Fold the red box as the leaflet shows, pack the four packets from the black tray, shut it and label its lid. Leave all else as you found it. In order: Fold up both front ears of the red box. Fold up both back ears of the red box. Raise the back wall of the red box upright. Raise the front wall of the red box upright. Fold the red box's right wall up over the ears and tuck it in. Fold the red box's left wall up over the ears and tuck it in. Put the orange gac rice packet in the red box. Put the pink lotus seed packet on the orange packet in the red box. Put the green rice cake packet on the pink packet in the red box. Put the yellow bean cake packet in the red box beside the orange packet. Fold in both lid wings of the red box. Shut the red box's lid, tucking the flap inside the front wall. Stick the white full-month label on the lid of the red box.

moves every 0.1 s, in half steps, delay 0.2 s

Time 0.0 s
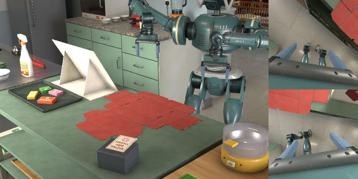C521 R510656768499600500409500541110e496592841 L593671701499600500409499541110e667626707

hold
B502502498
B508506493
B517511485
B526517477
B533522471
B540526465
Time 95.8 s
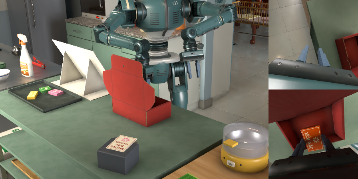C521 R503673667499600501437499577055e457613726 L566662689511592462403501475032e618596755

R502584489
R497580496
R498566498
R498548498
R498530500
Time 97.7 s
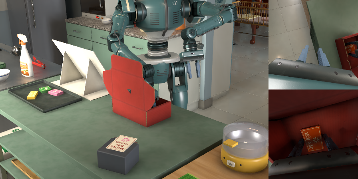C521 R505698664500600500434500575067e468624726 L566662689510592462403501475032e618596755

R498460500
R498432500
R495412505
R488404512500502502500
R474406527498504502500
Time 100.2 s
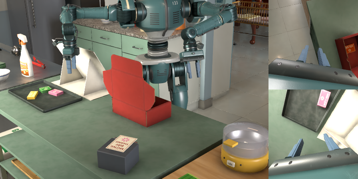C521 R404661723499600500523500597070e399595796 L566662689510592462403501475032e618596755

R420560567500538500500
R430556561500534500500e502496532
R438550552500530500500e502500522
R449542544500524500500e501504518
R463530533500518502500
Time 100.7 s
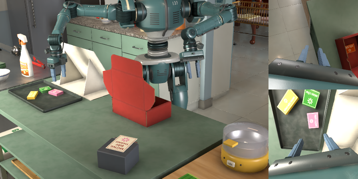C521 R385676739500600500551500586070e399592806 L566662689510592462403501475032e618596755

R479518518500510502500
R491508508500504500500
hold
R500500500
hold
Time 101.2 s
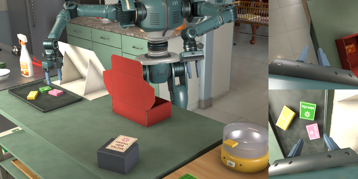C521 R378682745500600500561500579070e400593808 L566662689510592462403501475032e618596755

R500504500
R500516500
R500532502
R500548502
R500554502
R500548502
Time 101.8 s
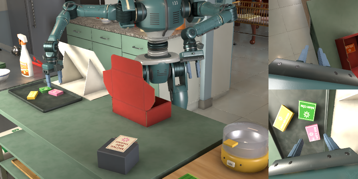C521 R379689745500600500561500579070e399594805 L566662689510592462403501475032e618596755

R500536500
R500524500
R500514500
hold
hold
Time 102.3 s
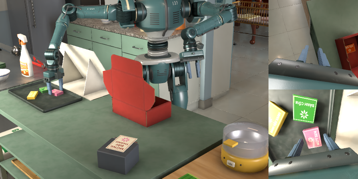C521 R379698745500600500561500579070e399596800 L566662689510592462403501475032e618596755

R500500502500500500497
hold
R500500500500502500497
hold
R500500500500500500497
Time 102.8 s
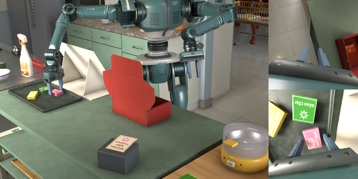C521 R379698746500600500561500579064e399596800 L566662689510592462403501475032e618596755

hold
R500500500500500500497
hold
R500500500500500500497
hold
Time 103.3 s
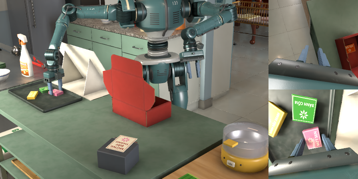C521 R379698745500600500562500579058e399596800 L566662689510592462403501475032e618596755

R500500500500500500497
hold
R500500500500500500497
hold
R500500500500500500497
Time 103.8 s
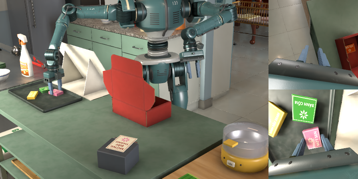C521 R379698745500600500562500579050e399596800 L566662689510592462403501475032e618596755

hold
R500500500500500500497
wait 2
R500488500
R500472500
R502452498500498500500e501492528
R511436492500496500500e502490532
R526428475500490500500e502490524
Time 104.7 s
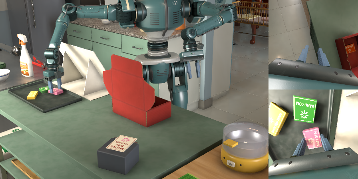C521 R379694746500600500562500579049e399594803 L566662689510592462403501475032e618596755

R546426459500482498500e501492506
R567424442500474498500e500498490
R581426431500468498500e498508476
R586428426499466496500
R590426423497466494500
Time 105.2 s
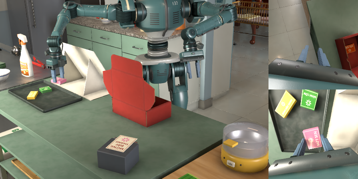C521 R388676737501600499551500586049e399593805 L566662689510592462403501475032e618597755

R593432429499466496500
R596434432499466496500
R603440439500466498500
R610446446500466498500
R616458457500466500500
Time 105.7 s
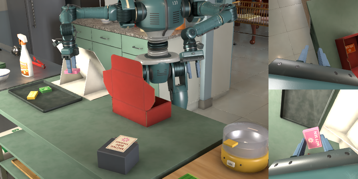C521 R415654715504600499517500598049e400596787 L566662689511592462403501475032e618596755

R620470469501468504500
R628484479499468506500
R627500486499468506500
R627516482499468504500
R623528472499468504500
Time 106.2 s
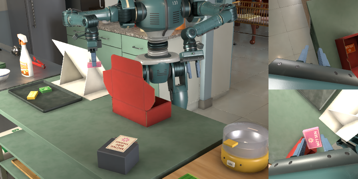C521 R447646705501600500486500599049e407600765 L566662689511592462403501475032e618596755

R614540458499470504500e568516411
R608550443498470502500e578514413
R597552430500472498500e584518422
R590556421500474498500e591524429
R581556417500474498500e595526439
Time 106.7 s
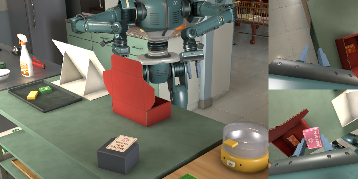C521 R479656693497600499458499591049e426605740 L566662689511592462403501475032e618596755

R573552418500476498500
R565550422501480496500
R558552427499482496500
R545560441500486498500
R529568458500490498500
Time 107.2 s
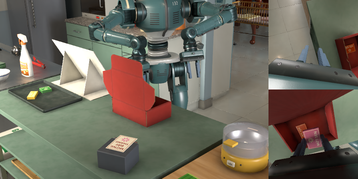C521 R499670672499600501439499580049e453611726 L566662689511592462403501475032e618596755

R512574478498494498500
R501576492
R495564497
R496548499
R498530498
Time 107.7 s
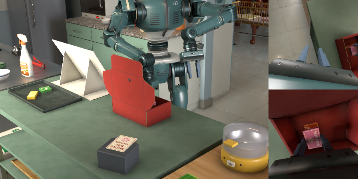C521 R505688664500600500434500575049e465620725 L566662689511592462403501475032e618596755

R498516498
hold
R498508500
hold
hold
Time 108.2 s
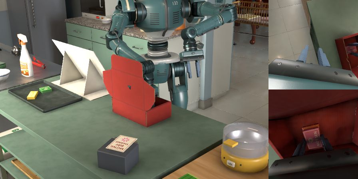C521 R505693664500600500434500575049e466621726 L566662689510592462403501475032e618596755

R500500500
hold
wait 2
R500502498500500500512
hold
R500500500
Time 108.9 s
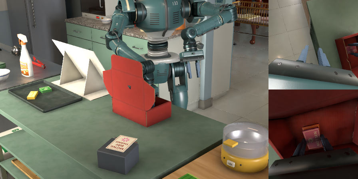C521 R505693664500600500434500575049e466621726 L566662689510592462403501475032e618596755

hold
R498498500
R498490500
R498476500
R496448503
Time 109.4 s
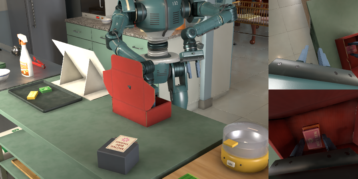C521 R505693664500600500434500575061e465621726 L566662689510592462403501475032e618596755

R495422505
R479412518500496500500
R462422537502492500504
R440436561502486500500
R421452581502480500505
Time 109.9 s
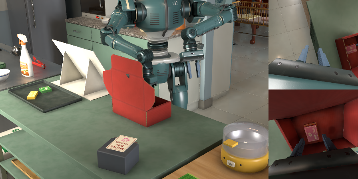C521 R503678666500600499433501574061e458614725 L566662689510592462403501475032e618596755

R408462589502478500500
R404464588504480499500
R397466583508482497500
R391468574509482494500
R384470565511486494500
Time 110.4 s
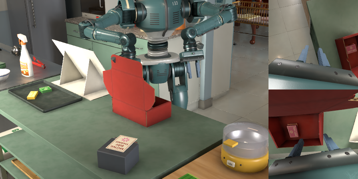C521 R479664689501600501421500561068e423607743 L566662689510592462403501475032e618596755

R378474558515490493500
R373478551517496491500
R372484547517502491500
R372492547515506491500
R372498547513510492500
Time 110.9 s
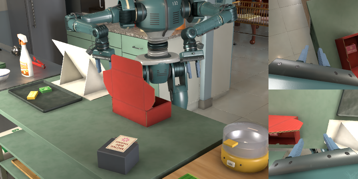C521 R448656706508599512416500554068e406601767 L566662689510592462403501475032e618596755

R376506548509514494500
R376514554508518497500
R379522560504520499500
R383528561500520502500e487488565
R387534564499520504500
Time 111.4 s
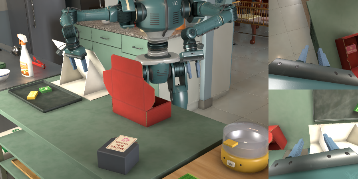C521 R414658721516597519423501564068e400596786 L566662689510592462403501475032e618596755

R390540568495520505500
R395546571494520509500
R399548573492520512500
R408548567492520512500e502494546
R416546564492518512500e500504536
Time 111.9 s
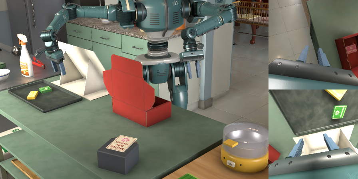C521 R385668740515598512436500577068e399592802 L566662689510592462403501475032e618596755

R425542558492514512500
R434538552494514511500
R450528541495510507500
R466518526497506505500
R482510513499504504500
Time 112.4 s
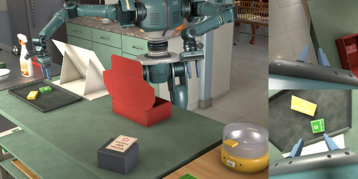C521 R365679755507600505448500585068e400593809 L566662689510592462403501475032e618596755

R495504505
hold
R500500500
hold
R500510498
R502524498500500500504
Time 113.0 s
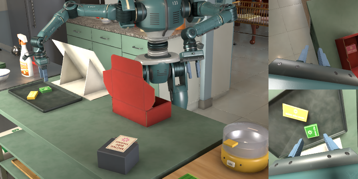C521 R361682759504600503451500587068e400593810 L566662689510592462403501475032e618596755

R501542496
R501554496500502500509
R501552496
R500542498e499518484
R500528500
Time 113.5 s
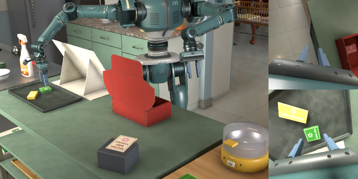C521 R361690759505600503452500588068e399596806 L566662689510592462403501475032e618596755

R500518500
R500510500
hold
R500500500
R500498500500500500497
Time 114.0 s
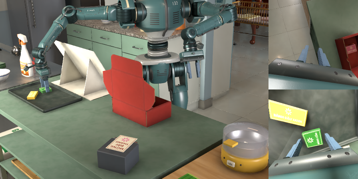C521 R361698758505600503452500588077e399599802 L566662689510592462403501475032e618596755

hold
R500500500500500500497
hold
R500500500500500500497
hold
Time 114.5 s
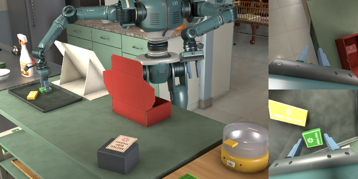C521 R361698758505600503452500588071e399599802 L566662689510592462403501475032e618596755

R500500500500500500497
hold
R500500500500500500497
hold
R500500500500500500497
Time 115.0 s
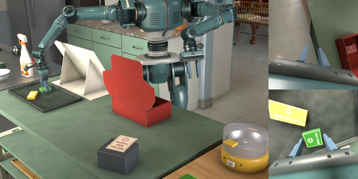C521 R361698758505600503452500588065e399599802 L566662689510592462403501475032e618596755

hold
R500500500500500500497
hold
R500500500500500500497
hold
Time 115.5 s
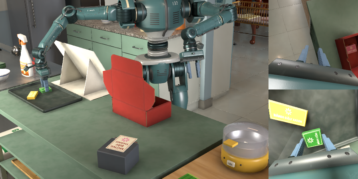C521 R361698758505600503452500588058e399599802 L566662689510592462403501475032e618596755

R500500500500500500497
hold
R500500500500500500497
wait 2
R500488500
R502472500
R504452497500498500500
R511436492500498498500
R532430476503494493500
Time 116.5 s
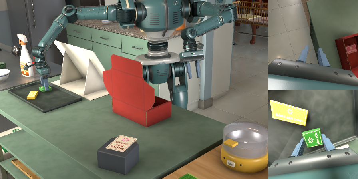C521 R361694758504600503452500588056e399597805 L566662689510592462403501475032e618596755

R558432457506490491500
R579436441510486488500
R595438430511484484500e498502468
R603442427509484484500e498514464
R605444427508484486500e500510451
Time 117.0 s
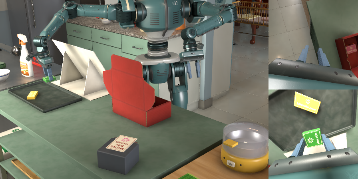C521 R372677749510599507445499584056e399592806 L566662689511592462403501475032e618596755

R605448429508482490500e501510447
R608452434507482493500
R613454436503482495500
R616460441502482498500
R620464442498482500500
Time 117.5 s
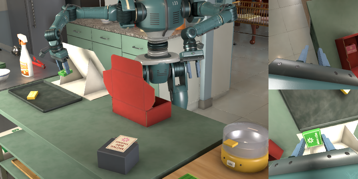C521 R400662729519597517433500574056e399595793 L566662689511592462403501475032e618596755

R621470446494482503500
R625476450492484503500
R626486454491488506500
R626496456489490506500
R628504453489494506500
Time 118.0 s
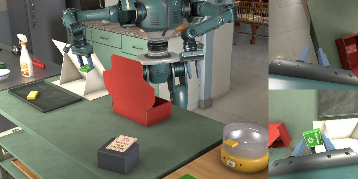C521 R433653714514597518421500562056e403599775 L566662689511592462403501475032e618596755

R623516450489500506500
R618528445489504506500e564516412
R613536438491510506500e572514414
R609540428493512505500e585520416
R598544422496514503500e594524423
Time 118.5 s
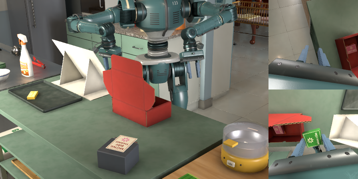C521 R469656697506600508420500560056e419605747 L566662689511592462403501475032e618596755

R589546419496516501500e598520432
R581546419496516501500
R574544422498514500500
R563548432498514500500
R551552442498512500500
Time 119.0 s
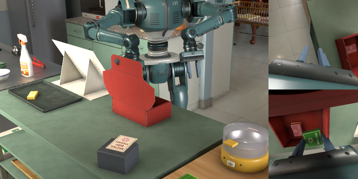C521 R493667678504600505428500569056e441609731 L566662689511592462403501475032e618596755

R534562460
R514568477498504500500
R502564489
R497548496
R498532500
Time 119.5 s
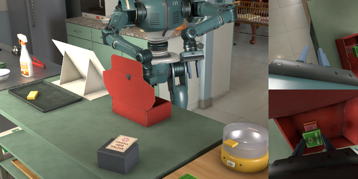C521 R505684664504600504434500575056e464617725 L566662689511592462403501475032e618596755

R498518500
hold
hold
hold
R500500500
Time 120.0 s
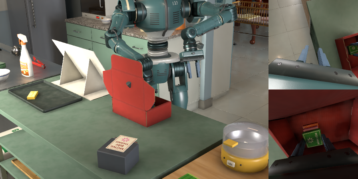C521 R505689664504600503434500575056e465619725 L566662689510592462403501475032e618596755

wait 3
R500502498500500500512
hold
R500500500
hold
R498494500
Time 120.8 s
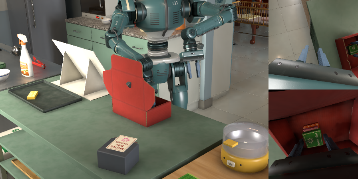C521 R505689664504600504434500575068e465619725 L566662689510592462403501475032e618596755

R498482500
R496460503
R491432508
R475416521498498502504
R454414539495494505500
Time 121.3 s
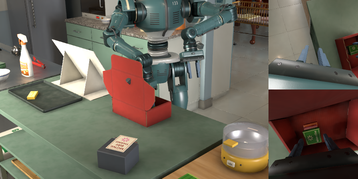C521 R504680665504600503434500575068e461615725 L566662689510592462403501475032e618596755

R435420556493492507525
R419426569492492510500
R408430575492492510529
R403434574494492509500
R396436569494494509500
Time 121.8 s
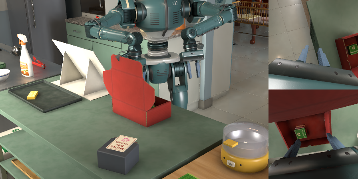C521 R486659681497600496429501571099e434605735 L566662689510592462403501475032e618596755

R391444564495496507500
R386452557497500505500
R377460550500506502500
R373472543502510500500
R370488537502516500500
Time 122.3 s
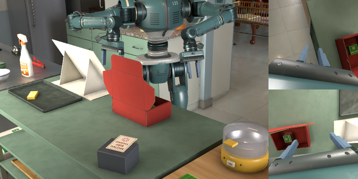C521 R456645698492599491429501570110e411600758 L566662689510592462403501475032e618596755

R366502536502520500500
R368514533502524500500
R368526533502526500500
R370536533502528500500
R374542534500530500500e488498559
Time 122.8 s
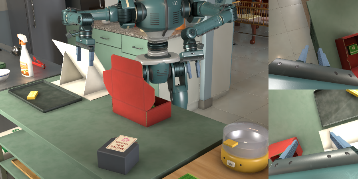C521 R424645708491599493441500581110e402598778 L566662689510592462403501475032e618596755

R375546538500530502500e490500557
R377552542499530504500e494498546
R379556541497528509500e497494539
R382560545497528509500e497498531
R386560546497526509500
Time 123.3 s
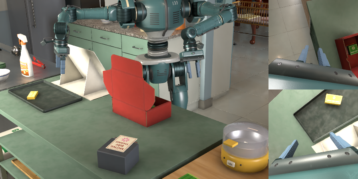C521 R391658719489599496466500594110e399597794 L566662689510592462403501475032e618596755

R392558545498524511500
R400554542498522511500
R411550538498520511500
R419546535498518511500
R430540531499514508500
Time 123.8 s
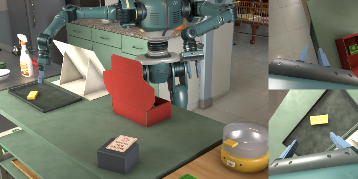C521 R359675732479598498490500599110e399596798 L566662689510592462403501475032e618596755

R451528521499510506500
R471516511501506504500
R489506504500504502500
R498502500
hold
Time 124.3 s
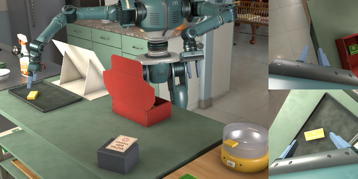C521 R348682738474597500499500600110e399597795 L566662689510592462403501475032e618596755

hold
R500514502
R498528502
R498544502e499512482
R498554502
R498550500
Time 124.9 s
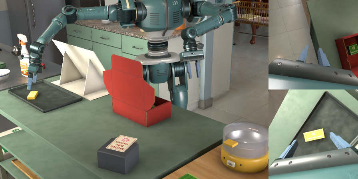C521 R347685738474597500499500600110e399597793 L566662689510592462403501475032e618596755

R500540502
R500526500
R500516500
R500508500
hold
